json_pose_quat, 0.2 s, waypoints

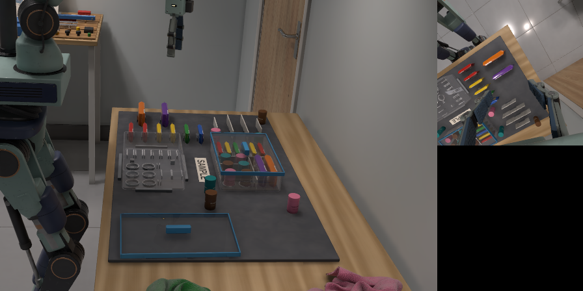R 435 253 264, -1 0 -100, 29 96 0, 89. Base. Camera 298 -1783 822, 14 90 -41, 99 -12 8
{"arm": {"position": [0.435, 0.253, 0.264], "rotation": [0.003, -0.149, -0.989, 0.001], "gripper": 0.089}, "base": [0.000, 0.000, 0.000]}

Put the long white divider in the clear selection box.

{"arm": {"position": [0.466, 0.239, 0.248], "rotation": [-0.001, -0.226, -0.974, 0.000], "gripper": 0.049}}
